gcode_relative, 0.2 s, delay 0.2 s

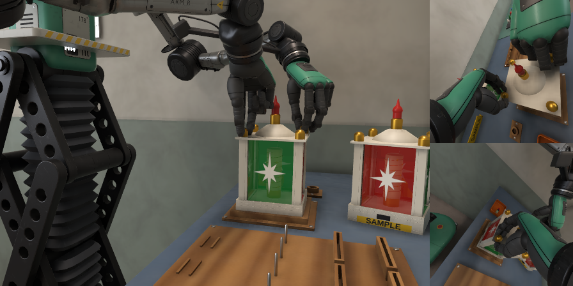R 371 24 974, 0 -1 -100, 0 100 -1, 18, tips 15 30 124, 24 63 125, 6 63 125, -10 40 64, -21 39 57. L 474 131 975, 0 1 -100, -63 78 0, 17, tips 15 -31 124, 24 -63 125, 6 -63 125, -10 -41 61, -22 -40 55. Base. Camera 523 -604 1028, -31 94 -13, 95 31 0

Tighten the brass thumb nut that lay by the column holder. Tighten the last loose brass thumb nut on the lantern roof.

T1 G91 G1 X0.5 Y0.5 Z0.1 A-0.1 B0.1 C-2.5 S0.0
T1 M100 (thumb) 1.2 6.0 -1.7
T1 M100 (index) -0.8 -2.1 -0.8
T1 M100 (middle) 0.0 -1.8 -1.5
T1 M100 (ring) 0.0 0.0 -1.2
T2 G91 G1 X0.5 Y-0.4 Z0.0 A-0.3 B0.1 C-2.6 S0.0
T2 M100 (thumb) 1.6 -8.2 -3.7
T2 M100 (index) -0.7 2.4 -1.6
T2 M100 (middle) -1.1 1.8 -2.3
T2 M100 (ring) 0.1 -1.0 -2.4
T2 M100 (little) -0.3 0.1 -2.4
